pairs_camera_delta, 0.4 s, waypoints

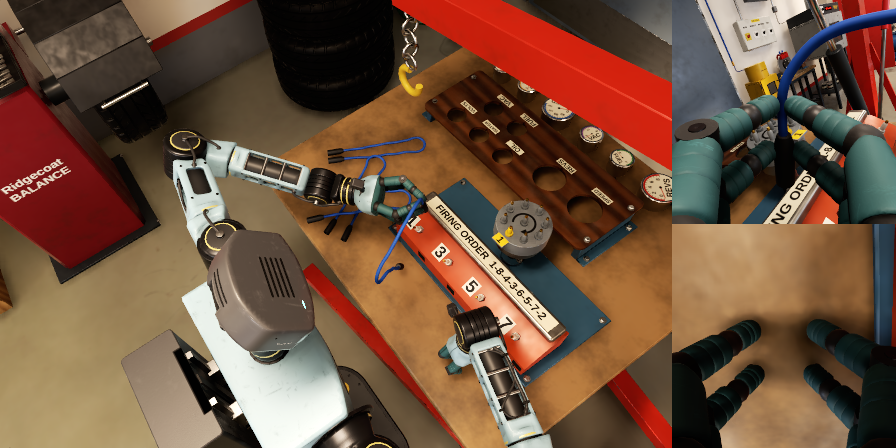R 285 299 1181, 11 48 87, 93 -36 8, 30, tips 18 -23 131, 19 23 131, -19 23 131, -19 -23 131. L 170 -45 1107, 92 17 -35, -23 96 -14, 2, tips 18 8 131, 19 -11 132, -19 -12 131, -19 13 131. Base. Camera 1215, -12 -50 -86

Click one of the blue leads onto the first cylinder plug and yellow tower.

R: position x=+6 y=-26 z=-6 rotation rx=+23.6 ry=+2.2 rz=+11.7 grip=-1 thumb thumb_x=+0 thumb_y=+0 thumb_z=+0 index index_x=+0 index_y=+0 index_z=+0 middle middle_x=+0 middle_y=+0 middle_z=+0 ring ring_x=+0 ring_y=+0 ring_z=+0 | L: position x=+13 y=+1 z=-80 rotation rx=-2.5 ry=-23.4 rz=+11.0 grip=-2 thumb thumb_x=+0 thumb_y=-35 thumb_z=-26 index index_x=+0 index_y=+47 index_z=-45 middle middle_x=+0 middle_y=+46 middle_z=-41 ring ring_x=+0 ring_y=-45 ring_z=-39 | base forward=+0 left=+0 turn_left=+0.0
